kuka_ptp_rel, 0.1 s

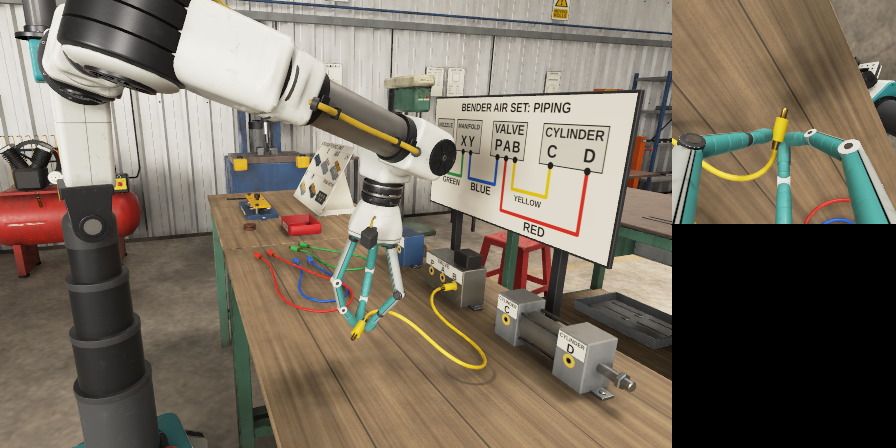R joints 70 95 -90 98 -84 75 77, 330 -511 82, -9 12 -99, -23 96 13, 6, tips 0 -20 198, 6 1 200, -2 1 198. Torso joints 421. Camera -57 -1014 419, 54 80 -27, 83 -56 0

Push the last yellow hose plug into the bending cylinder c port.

PTP_REL {A1 -0.12, A2 -0.35, A3 0.73, A4 -0.16, A5 -1.07, A6 -0.55, A7 -7.30}
GRIP(19.2)
SET_thumb({thumb_x 0.0, thumb_y -1.8, thumb_z 0.0})
SET_index({index_x 1.9, index_y 0.0, index_z 0.0})
SET_middle({middle_x -0.9, middle_y 0.0, middle_z 0.0})
